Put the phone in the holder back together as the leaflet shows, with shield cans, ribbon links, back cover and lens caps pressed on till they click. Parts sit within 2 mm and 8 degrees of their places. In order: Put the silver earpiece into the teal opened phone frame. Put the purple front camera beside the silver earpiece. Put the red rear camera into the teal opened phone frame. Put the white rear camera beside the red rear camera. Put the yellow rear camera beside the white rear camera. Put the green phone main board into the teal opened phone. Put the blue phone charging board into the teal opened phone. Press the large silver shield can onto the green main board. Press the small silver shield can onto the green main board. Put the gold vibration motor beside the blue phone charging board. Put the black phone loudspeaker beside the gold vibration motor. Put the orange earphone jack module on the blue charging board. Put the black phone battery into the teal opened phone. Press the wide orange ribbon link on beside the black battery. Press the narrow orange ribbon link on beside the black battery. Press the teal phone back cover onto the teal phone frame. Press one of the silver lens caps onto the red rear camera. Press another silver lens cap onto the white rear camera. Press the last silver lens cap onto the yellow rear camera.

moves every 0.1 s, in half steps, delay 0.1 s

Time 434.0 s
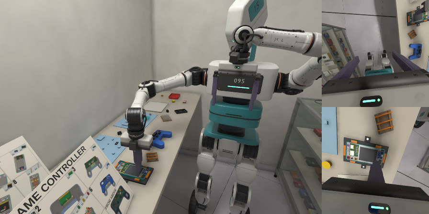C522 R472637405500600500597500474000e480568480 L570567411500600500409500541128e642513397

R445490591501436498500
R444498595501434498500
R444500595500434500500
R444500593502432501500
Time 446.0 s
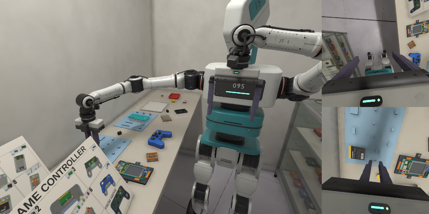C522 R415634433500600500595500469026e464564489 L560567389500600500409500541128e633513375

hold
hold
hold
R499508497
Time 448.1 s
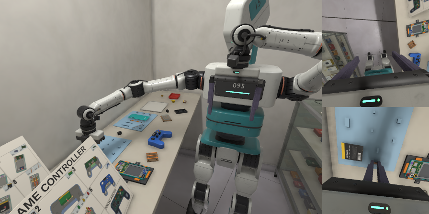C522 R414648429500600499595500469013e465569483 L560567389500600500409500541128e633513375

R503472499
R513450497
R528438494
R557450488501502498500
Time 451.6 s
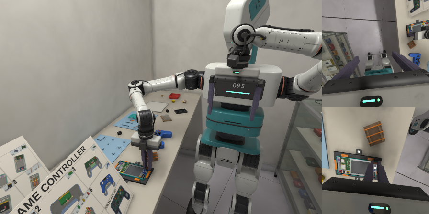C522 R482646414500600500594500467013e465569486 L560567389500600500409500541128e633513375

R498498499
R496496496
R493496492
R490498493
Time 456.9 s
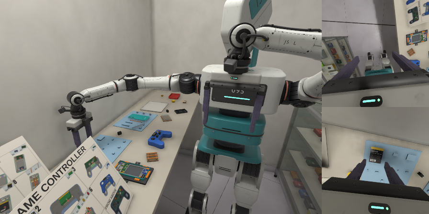C522 R399634440500600501529499596070e459561488 L551567370500600500409500542128e625513358

hold
hold
hold
hold
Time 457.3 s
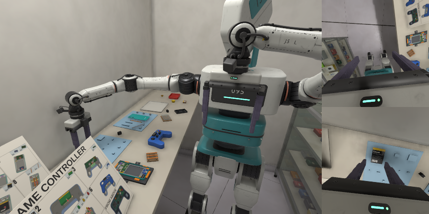C522 R398634440500600500529500596070e458561485 L550567369500600500409500542128e623513355

hold
hold
R497510505
R491522509500502500500
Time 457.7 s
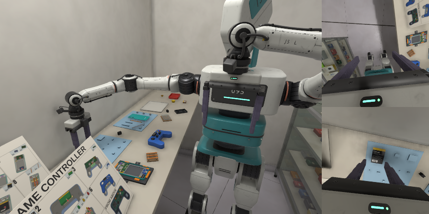C522 R398634440500600500529500596070e458561485 L550567369500600500409500542128e623513355

R487534513500504500500
R485542517500506500500
R489542513
R494538508500502500500
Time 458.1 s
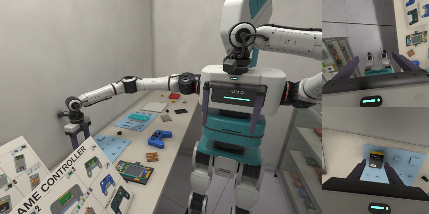C522 R395642443500600500532499595070e457563484 L550567369500600500409500542128e623513355

R498528504
R500518500
R500510500
hold
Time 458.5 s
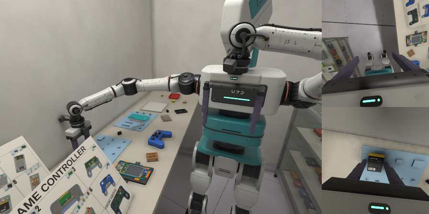C522 R395648443500600500532500595070e457565482 L550567369500600500409500542128e623513355

hold
R500498500499500502485
hold
hold
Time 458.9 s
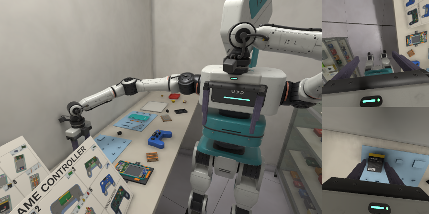C522 R395648443499600500532500595070e457564483 L550567369500600500409500542128e623513355

hold
hold
hold
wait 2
R500490500
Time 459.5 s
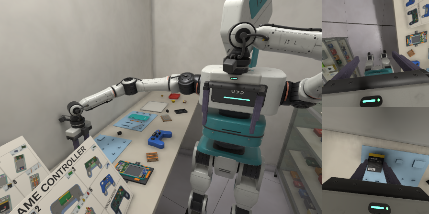C522 R395648443499600500532500595057e457564483 L550567369500600500409500542128e623513355

R503474499
R509452496
R521438488
R549448478
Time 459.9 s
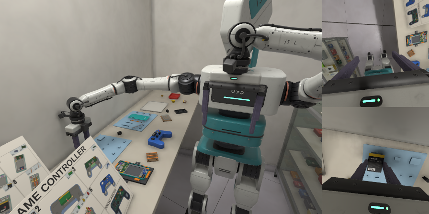C522 R396640443499600500532500595057e458562485 L550567369500600500409500542128e623513355

R575468466
R589486462
R592496459499500497500
R594500455
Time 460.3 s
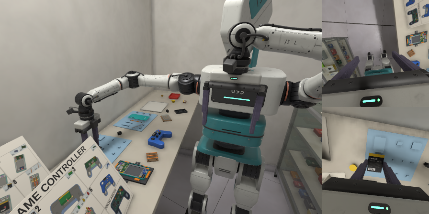C522 R413634435499600500532500595057e460558493 L550567369500600500409500542128e623513355

R596502456
R596502456
R594500455499502497500
R594500455
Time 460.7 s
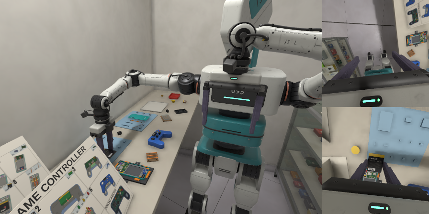C522 R434634426499600500533500595057e461556496 L550567369500600500409500542128e623513355

R594502455
R592502459
R584500462
R570500468
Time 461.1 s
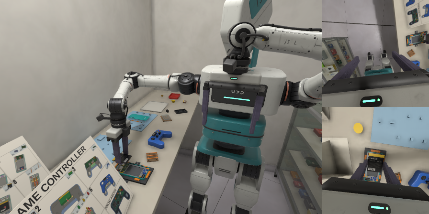C522 R455634416499600500533500594057e460558492 L550567369500600500409500542128e623513355

R555500474501500498500
R538500481
R523500489499500497500
R511500496
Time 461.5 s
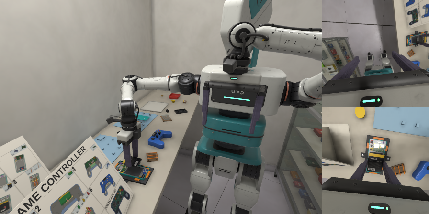C522 R466634411500600500533500594057e458562486 L550567369500600500409500542128e623513355

hold
hold
hold
R500508500
R500518500
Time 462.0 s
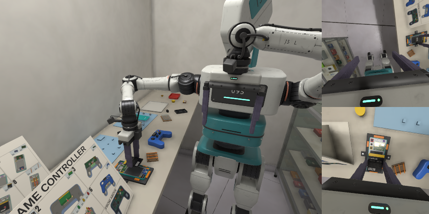C522 R466634411501600500533500594057e458562486 L550567369500600500409500542128e623513355

R499532502
R497542501
R498538499e498502495
R500530500
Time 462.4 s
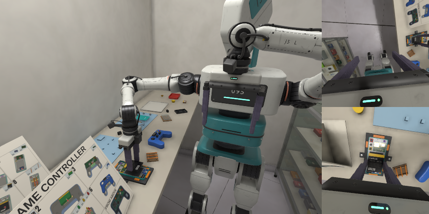C522 R466641411501600500533500594057e458563485 L550567369500600500409500542128e623513355

R500522500
R501516503502500501500
R498506499
hold
